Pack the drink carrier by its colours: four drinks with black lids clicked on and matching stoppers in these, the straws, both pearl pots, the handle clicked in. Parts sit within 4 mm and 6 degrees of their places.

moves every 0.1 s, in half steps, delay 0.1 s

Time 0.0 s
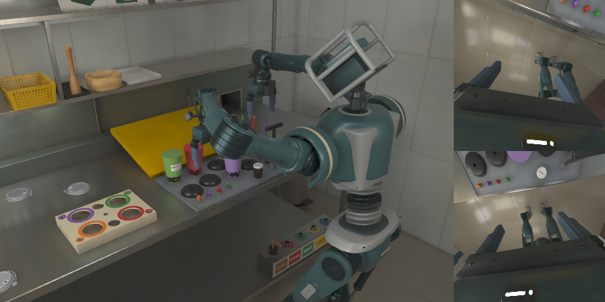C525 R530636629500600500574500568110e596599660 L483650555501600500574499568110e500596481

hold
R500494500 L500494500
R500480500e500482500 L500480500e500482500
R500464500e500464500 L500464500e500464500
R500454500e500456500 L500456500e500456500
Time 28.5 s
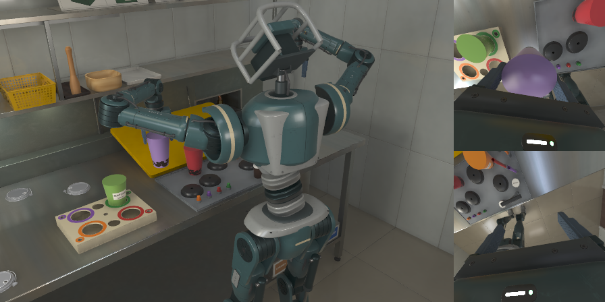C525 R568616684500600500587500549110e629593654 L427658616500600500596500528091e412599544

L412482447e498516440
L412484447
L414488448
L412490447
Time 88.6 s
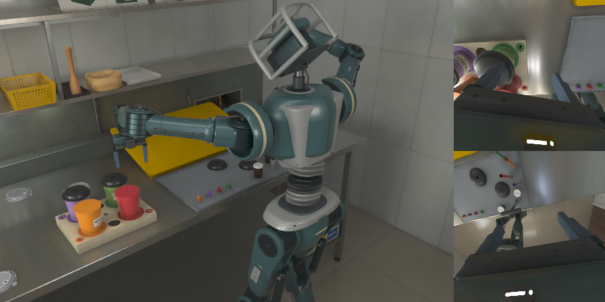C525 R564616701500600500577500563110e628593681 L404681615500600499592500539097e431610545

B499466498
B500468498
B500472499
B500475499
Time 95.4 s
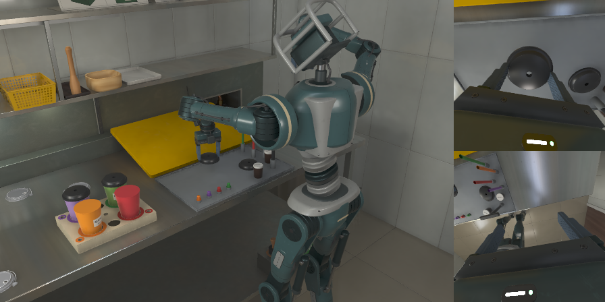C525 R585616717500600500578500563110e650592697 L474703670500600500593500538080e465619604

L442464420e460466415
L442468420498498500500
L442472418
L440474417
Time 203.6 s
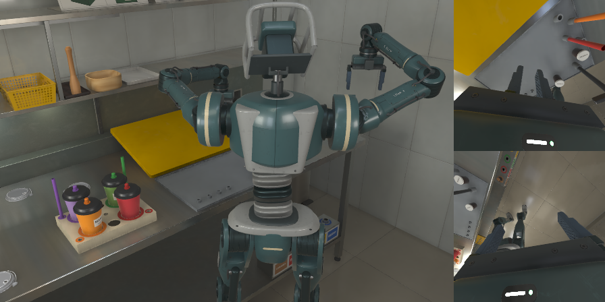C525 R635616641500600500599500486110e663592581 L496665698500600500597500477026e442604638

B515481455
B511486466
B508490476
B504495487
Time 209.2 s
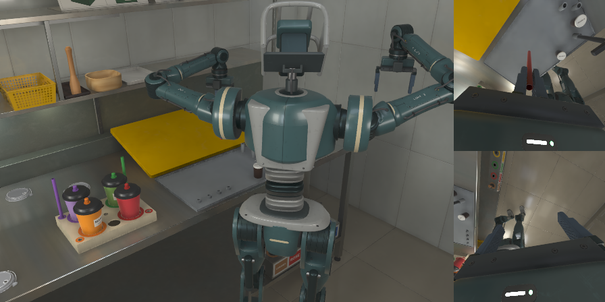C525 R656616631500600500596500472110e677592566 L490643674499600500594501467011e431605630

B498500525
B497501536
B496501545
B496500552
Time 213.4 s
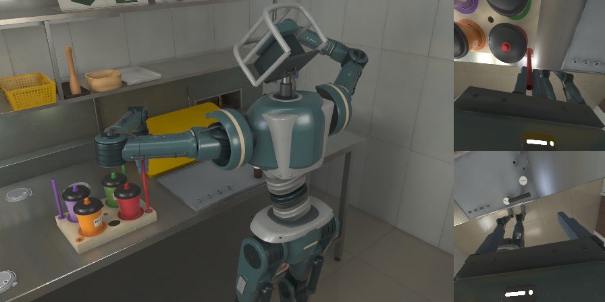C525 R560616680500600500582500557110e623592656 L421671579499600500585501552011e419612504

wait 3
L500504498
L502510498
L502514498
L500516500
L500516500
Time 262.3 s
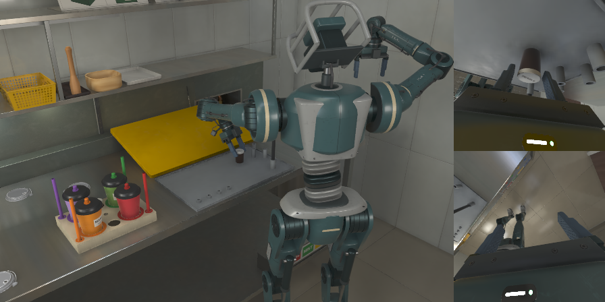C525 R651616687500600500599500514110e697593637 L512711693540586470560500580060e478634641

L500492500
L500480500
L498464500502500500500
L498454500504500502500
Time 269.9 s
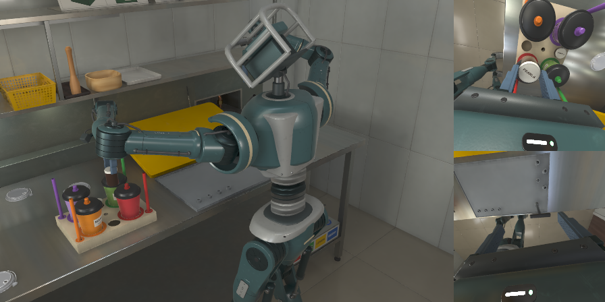C525 R525616685500600500567500574110e595593676 L394662565494600495439500580043e423603498

hold
hold
hold
hold
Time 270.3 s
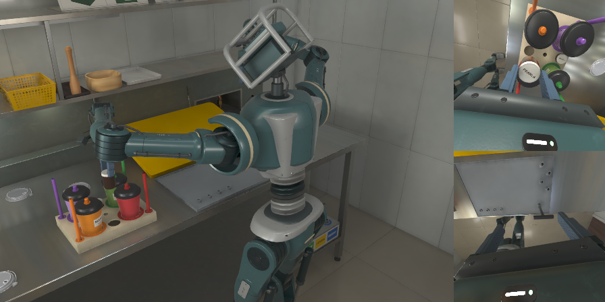C525 R523616685500600500566500575110e590593677 L394662562494600494438500579043e423603493

hold
hold
hold
hold
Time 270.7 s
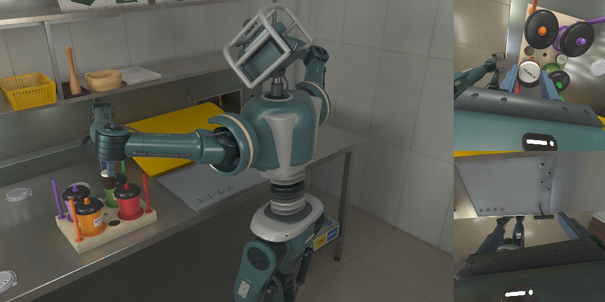C525 R523616685500600500566500575110e590593677 L394662562494600494438501578043e423603494

hold
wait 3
L498508500
L496518498
L494532496
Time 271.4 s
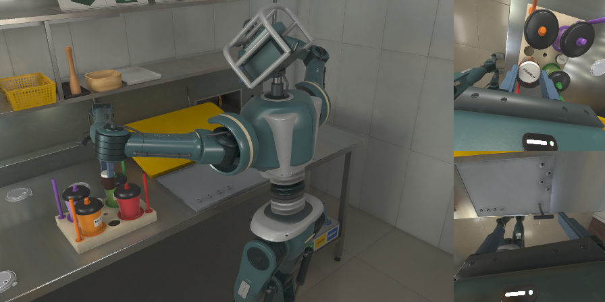C525 R523616685500600500566500575110e590593677 L394664562494600494438500579043e423603494

L492548495
L494564498
L496574498
L498578498
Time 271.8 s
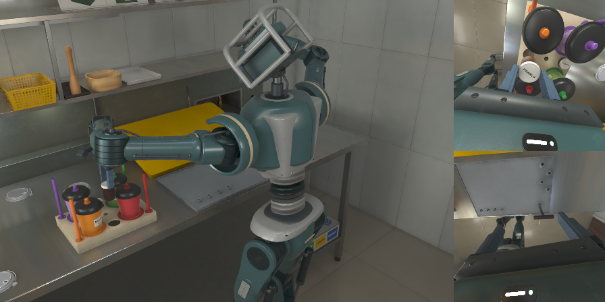C525 R523616685500600500566500575110e590593677 L392676561494600494438501579043e422607494

L500578500e493516514
L500568500
L498554500
L498538500
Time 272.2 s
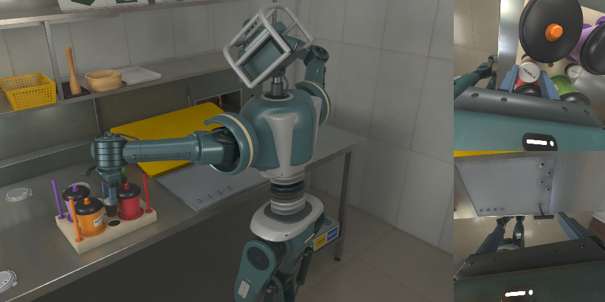C525 R523616685500600500566500575110e590593677 L392692561494600494438501579043e421611496

L500522500
L500508500
L500502500
hold
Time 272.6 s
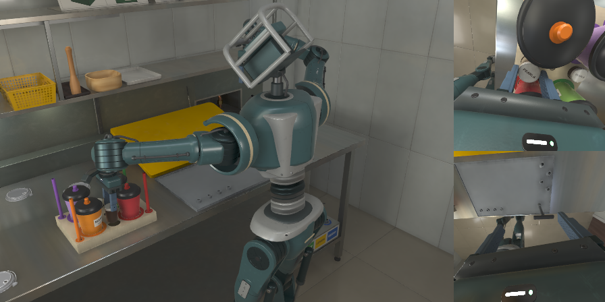C525 R523616685500600500566500575110e590593677 L392696561494600494438501579043e420613498

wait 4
L502504500
L502510502
L502514502
L500514500
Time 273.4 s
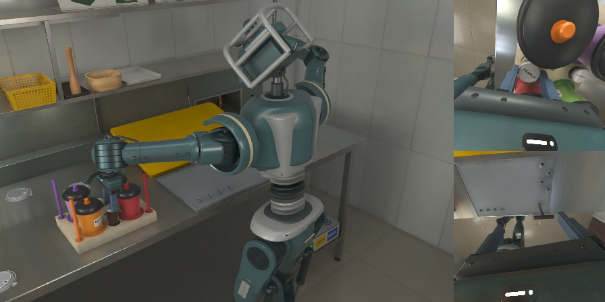C525 R523616685500600500566500575110e590593677 L392697561494600495438500579043e420614498

L500514500
L500514500
hold
hold
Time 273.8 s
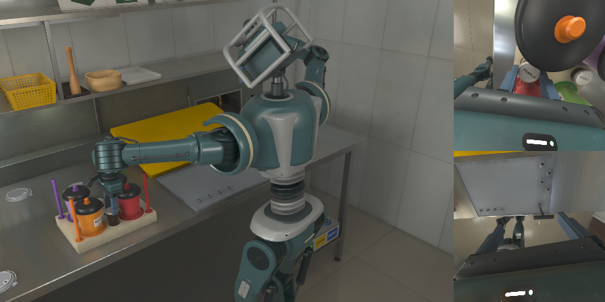C525 R523616685500600500566500575110e590593677 L392701561494600495438500579043e420615499

hold
hold
L500506500
L500516500
L500526498
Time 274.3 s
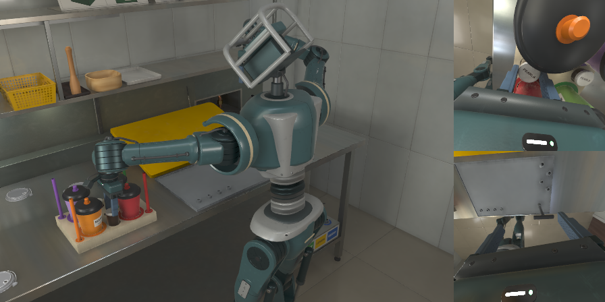C525 R523616685500600500566500575110e590593677 L392702561494600495438500579043e420615499

L500532500
L500528500
L500518500500500502500
L500508500
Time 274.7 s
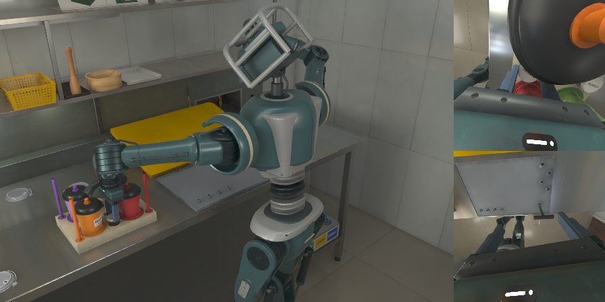C525 R523616685500600500566500575110e590593677 L393708561494600495438501579043e419618501

L500502498500500500511
hold
hold
hold
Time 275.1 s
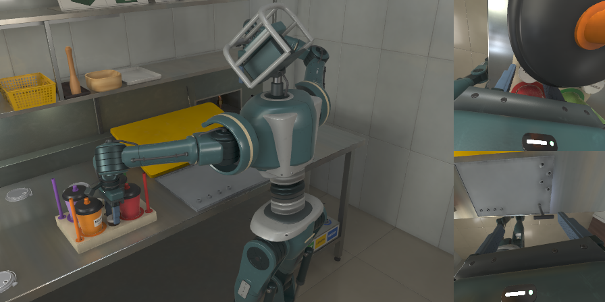C525 R523616685500600500566500575110e590593677 L393709560493600495438500579054e419618501

hold
L500492502
L500480502e500488502
L500460500
L500444500
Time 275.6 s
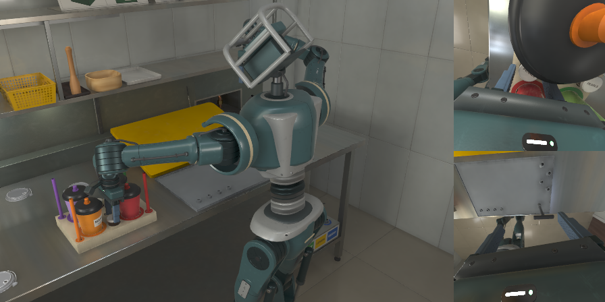C525 R523616685500600500566500575110e590593677 L393707561493600495438500579054e419617500

L502428500
L502418500
L502428500
L504440502500504500500e504476496
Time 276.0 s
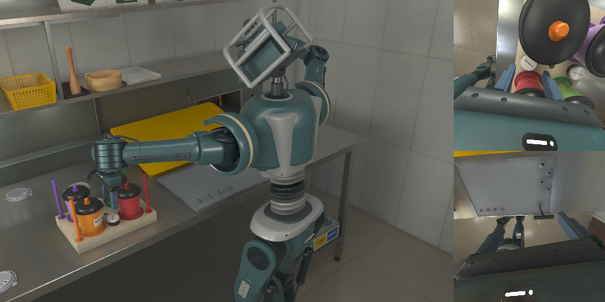C525 R523616685500600500566500575110e590593677 L393691561493600495438500579054e421612496

L511446513500514498500
L522448526500526498497
L535456539500538500500
L543462547500550500497
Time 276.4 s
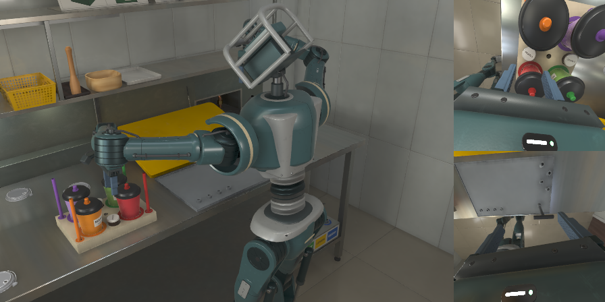C525 R523616685500600500566500575110e590593677 L395679564493600496447500585051e422608495

L546470552500554498500
L548474552500556498496
L548478552500556498500e495480536
L548482552500556498500
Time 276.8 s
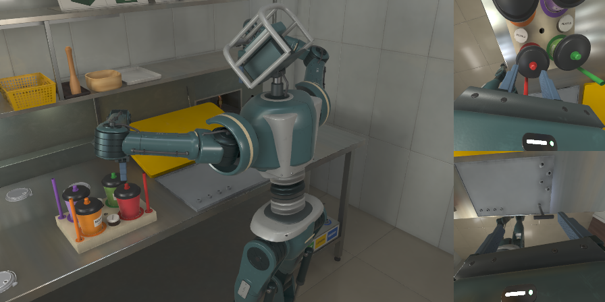C525 R523616685500600500566500575110e590593677 L405671575493600498485501599044e421605501

L548484552500554498500
L548486552500554498500
L548486552500556498500
L548488552498556498500
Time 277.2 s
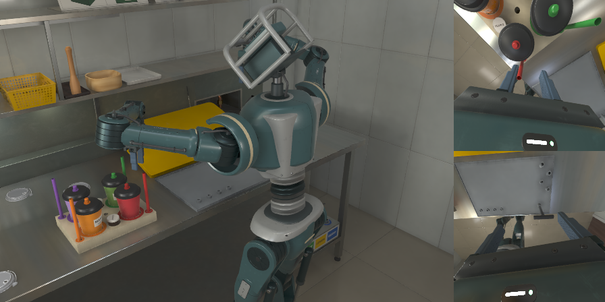C525 R523616685500600500566500575110e590593676 L416668586494600501527501596044e420601510

L546490552498556498500e500488552
L546490552500556498500e502488552
L548490552500556498500e504492554
L550492552498556498500
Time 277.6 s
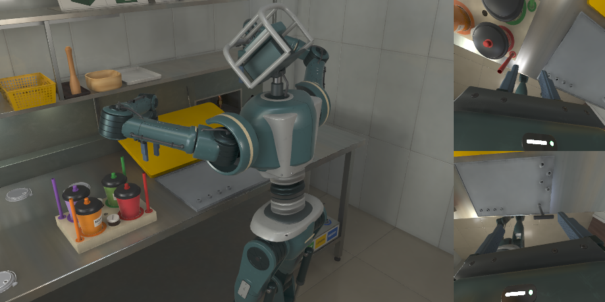C525 R523616685500600500566500575110e590593677 L427665598497600502565501576044e419599522

L548492552498554498500
L548492552500554498500
L546494552500556500500
L547494550498556500500
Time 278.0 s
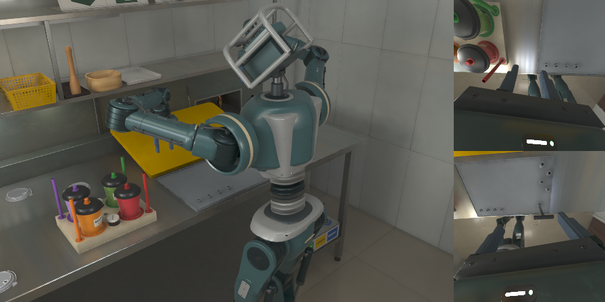C525 R523616685500600500566500575110e590593677 L438663609499600502591500542044e421599535

L547494550498554500500e520496560
L545496547498550500500e522494556
L537498539498544500500
L530498532500536500500
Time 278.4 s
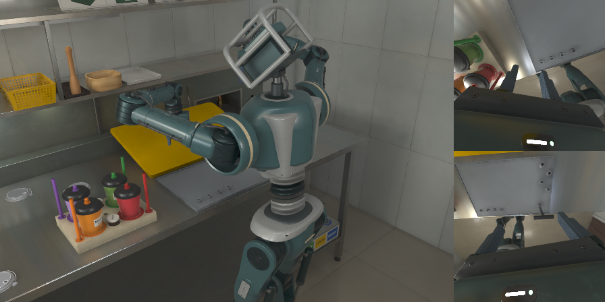C525 R523616685500600500566500575110e590593677 L449662620500600500600500501044e425599548

L518498521500522500500
L511500513500512500500
L506500506500506500500
hold
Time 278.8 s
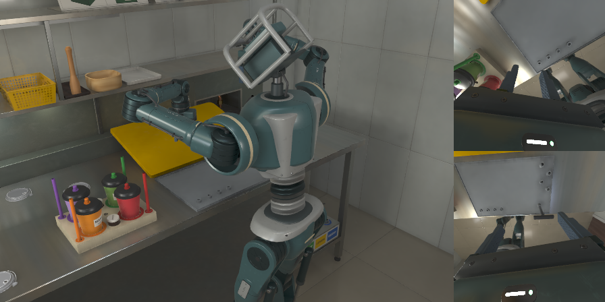C525 R523616685500600500566500575110e590593677 L453662625500600500598500482044e428599555

hold
B500500499
B500498494
B499494483
L502500500 B499491470
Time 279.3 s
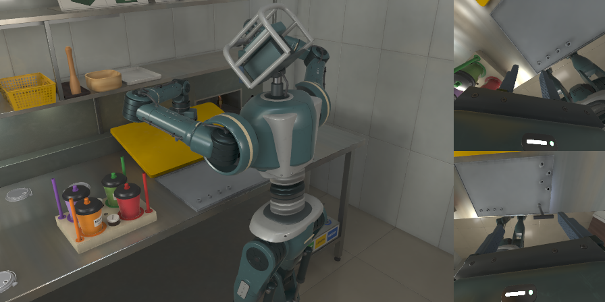C525 R524616685500600500566500575110e591593676 L454662626500600500598500480044e428600556

B498488458
B497484449
B497481440
B497480434
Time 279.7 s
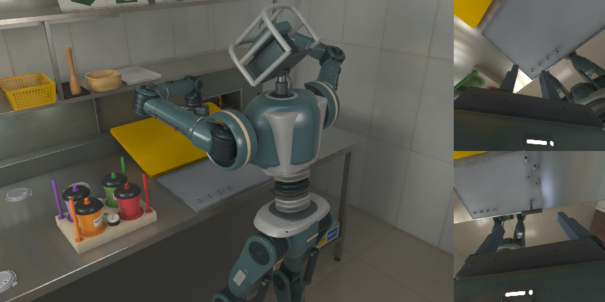C525 R544616689500600500575500566110e610593673 L468662640500600500595500469044e433600573

B496479428
B496477425
B496477425
B496478426
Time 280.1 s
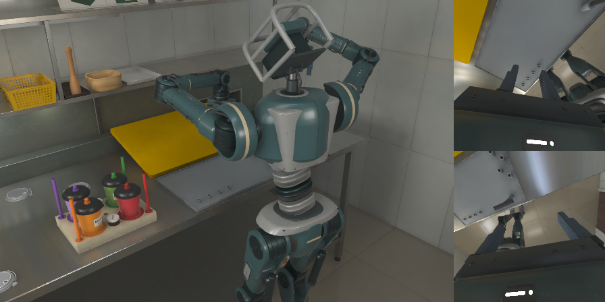C525 R581616692500600500587500549110e641593661 L496662660500600500586500449044e447600602

B496479429
B496480435
B497483442
B498486452
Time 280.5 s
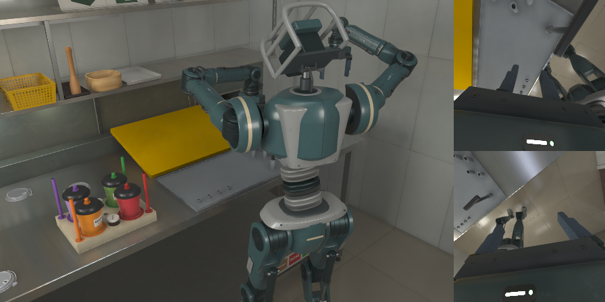C525 R618616685500600500596500528110e670593642 L528662673499600500573500431044e468600627

B498489462
B498492473
B499495485
hold
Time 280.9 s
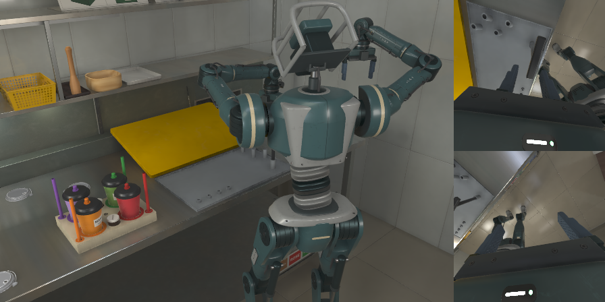C525 R637616678500600500599500516110e684593629 L547662677499600500564500423044e481599639

hold
hold
hold
hold
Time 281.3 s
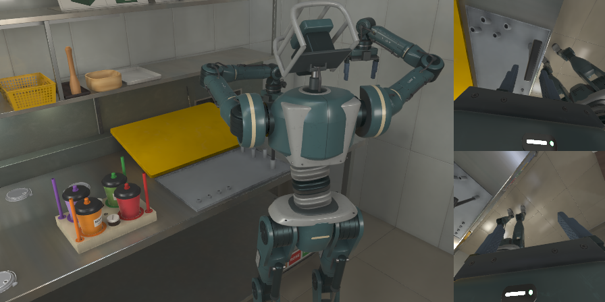C525 R638616678500600500599500516110e685593628 L547662677500600500563500422044e482599639

hold
hold
hold
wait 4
L504506500
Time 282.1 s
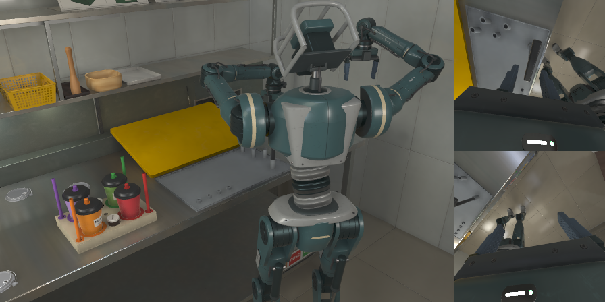C525 R638616678500600500599500515110e685593628 L548662677500600500563500422044e482600639

L508516501
L508532503500502500500
L508546503
L506554502
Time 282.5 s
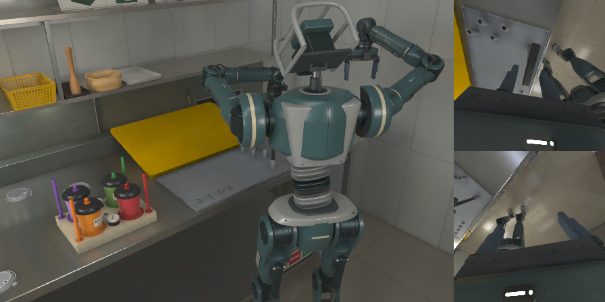C525 R638616678500600500599500515110e685593628 L549667677500600500562500422044e483601640

L502556500
L500550500
L500542500500500498465e504516504
L500528500
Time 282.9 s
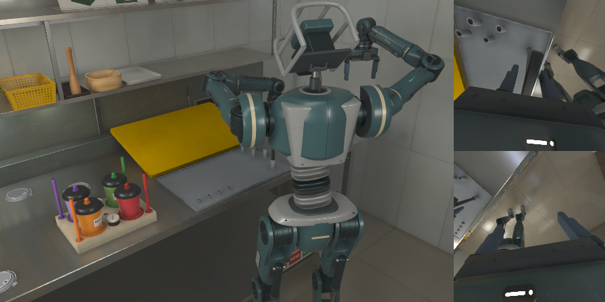C525 R638616678500600500599500515110e685593628 L550678677500600500562500422044e484608642

L500516500500500500500
L500508500
hold
hold
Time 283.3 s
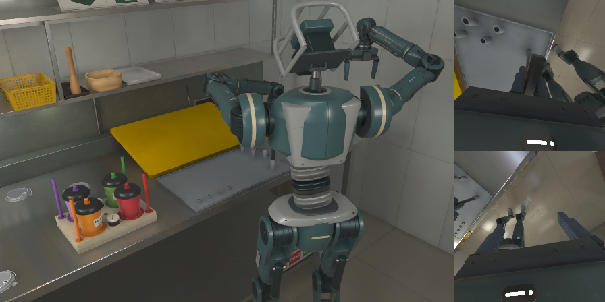C525 R638616678500600500599500515110e685593628 L550682677500600500562500422018e485609642

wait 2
L500492500
L500480500
L500462500
L498448500
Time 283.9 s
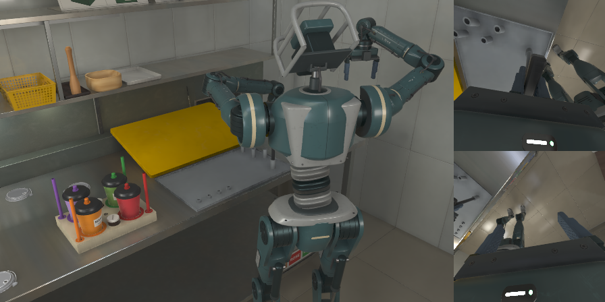C525 R638616678500600500599500515110e685593628 L550680677500600500562500422017e484608642

L496444500500496500500
L494444502500490500500
L483444507500476500500
L473442512500462500500e487464485
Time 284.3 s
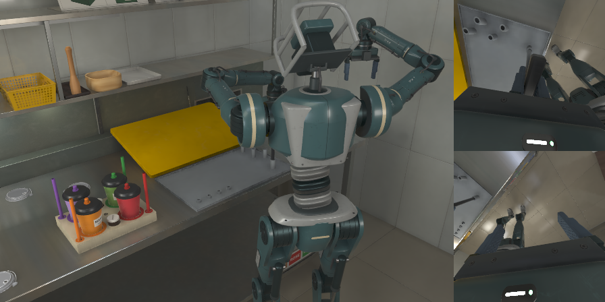C525 R638616678500600500599500515110e685593628 L549668677500600500565500424017e483603640

L467446514500452500500
L465450515500446500500
L463456517500446500500
L463460515500446500500
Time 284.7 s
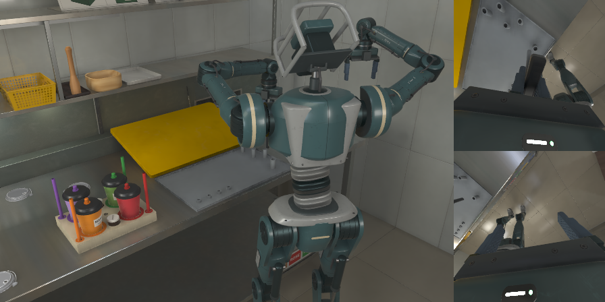C525 R638616678500600500599500515110e685593628 L542656681500600500587500451017e480596637

L463462515500444500500
L463464515500446500500e489476485
L463466517500446500500e491476485
L463468515500446500500e491482487
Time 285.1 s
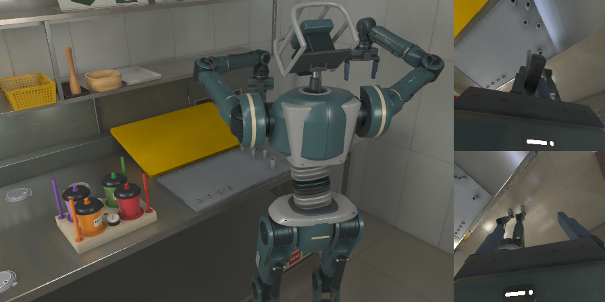C525 R638616678500600500599500515110e685593628 L534647684500600500600500491017e476592634

L463468515500444500500e491484487
L463470517500446500500e495484490
L463470517500446502500
L463472515500446500500
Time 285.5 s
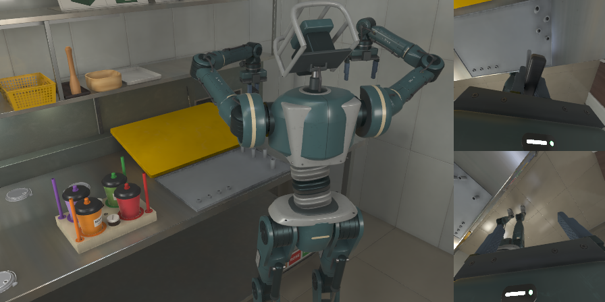C525 R638616678500600500599500515110e685593628 L525640688500600501594500533017e475588631

L465474515500446500500
L463474515500446500500
L463474515500446500500
L463474515500446500500e503484492
